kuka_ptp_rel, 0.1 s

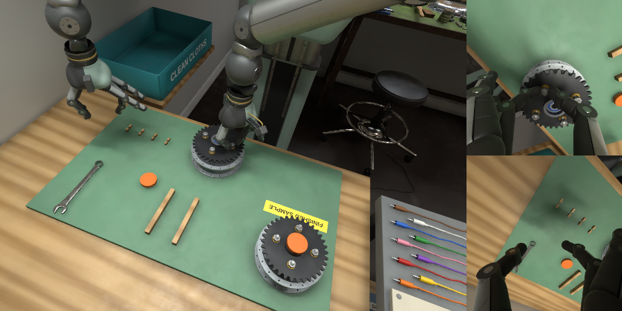R joints 115 64 -127 110 -74 6 3, 466 -390 145, -1 0 -100, -64 77 0, 58, tips 0 -39 145, 23 103 129, 0 37 146, -23 101 131. L joints 108 -3 -120 109 -56 8 -16, 387 -51 100, 0 0 -100, 81 -59 -1, 8, tips 0 15 144, 23 -81 144, 0 -11 145, -23 -84 143. Torso joints 761. Base. Camera 869 65 626, -64 -15 -76, -34 94 10

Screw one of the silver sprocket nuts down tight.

R: GRIP(58.1)
L: PTP_REL {A1 0.90, A2 -0.58, A3 -0.94, A4 0.13, A5 1.26, A6 0.42, A7 -9.36}
L: GRIP(0.0)
L: SET_thumb({thumb_x 0.0, thumb_y 2.0, thumb_z 0.8})
L: SET_middle({middle_x 0.0, middle_y -1.6, middle_z 1.3})
L: SET_ring({ring_x 0.0, ring_y 1.6, ring_z 1.2})
